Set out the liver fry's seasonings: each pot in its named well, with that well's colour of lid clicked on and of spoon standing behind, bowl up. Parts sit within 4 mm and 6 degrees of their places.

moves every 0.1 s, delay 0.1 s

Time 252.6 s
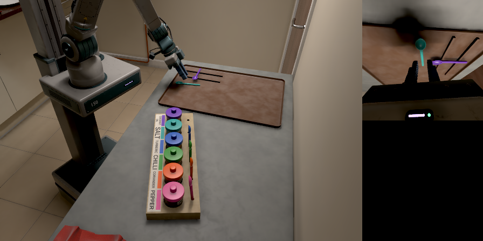C539 R504660522550586493516499599020e440536493

hold
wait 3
R500506500499501500500
R500513501499503500500
R500518502
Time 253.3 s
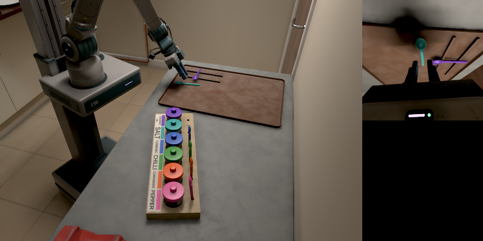C539 R504661522550586491517500599020e443538492

R500517501
R499512500
R500508499
R500504500
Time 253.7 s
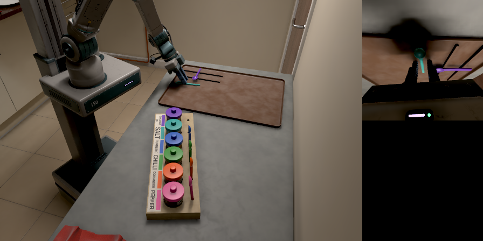C539 R504667522550586491518500598020e449542490

R500502500
hold
hold
R500500500500500500480
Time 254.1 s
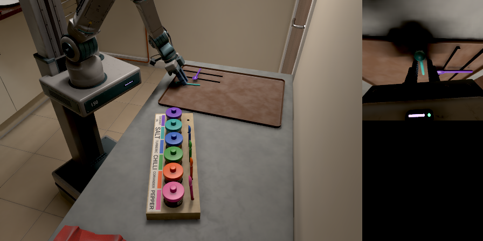C539 R504668523550586491518500598020e449543489

hold
hold
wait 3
R500491498500501500500
R500481493500504500500
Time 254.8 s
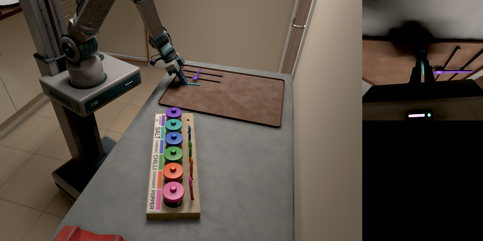C539 R504668523550586491518500598006e448542490

R499471478500515500500
R500467463500528500500
R501469454500537500500
R500474453500540500500
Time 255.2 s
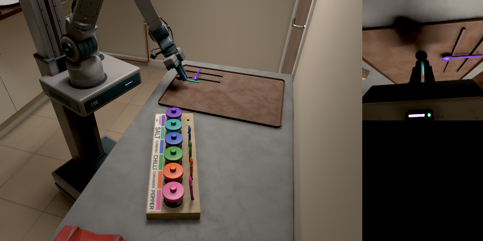C539 R504656512546586478544500590006e436533496

R500480455500542500500
R500483457500542501500
R500485460500542501500e507506490
R499486461502541501500
